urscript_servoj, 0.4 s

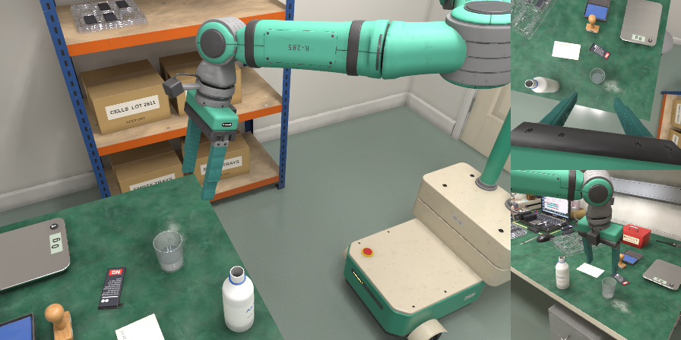R joints -49 93 95 97 102 76 -54, 739 66 961, 27 6 -96, 8 -100 -4, 88. Camera 895 687 1489, -32 -71 -63, -91 41 0
servoj([-0.8634, 1.6247, 1.6637, 1.6875, 1.7739, 1.3293, -0.9343])
rq_move(80)

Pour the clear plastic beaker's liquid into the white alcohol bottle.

servoj([-0.7786, 1.5407, 1.7293, 1.5662, 1.9229, 1.2771, -1.1881])
